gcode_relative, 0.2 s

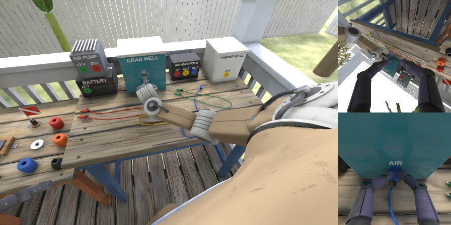R 632 -392 877, 74 -46 -50, -52 -85 0, 5, tips 0 -10 145, 0 12 146. L 313 83 1056, 26 -74 -63, 49 66 -57, 27, tips 0 22 146, 0 -21 146. Base. Head -42 48. Camera 76 -51 1379, 50 -45 -74, -67 -74 0

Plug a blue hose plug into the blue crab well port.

T1 G91 G1 X2.3 Y-1.4 Z-0.1 A0.3 B0.0 C-0.1 S0.0
T1 M100 (thumb) 0.0 5.3 -3.8
T1 M100 (index) 0.0 -7.4 -8.2
T2 G91 G1 X0.3 Y-0.1 Z0.0 A0.0 B0.0 C0.0 S27.1
